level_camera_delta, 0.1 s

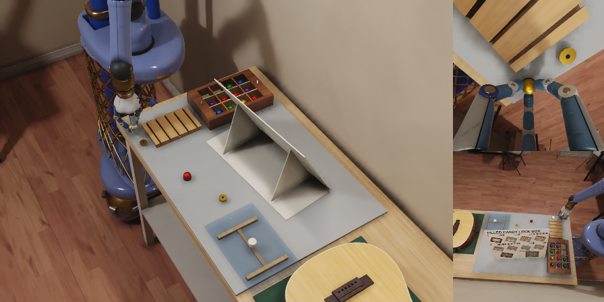R -336 1404 1420, 0 100 0, -59 0 -81, 19, tips 0 -18 146, 16 10 146, -14 8 147. Base. Camera 1441, 0 73 68, 100 0 0

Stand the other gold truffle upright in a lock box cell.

R512475507500500500485t500504498i495497498m505497497 B500500500
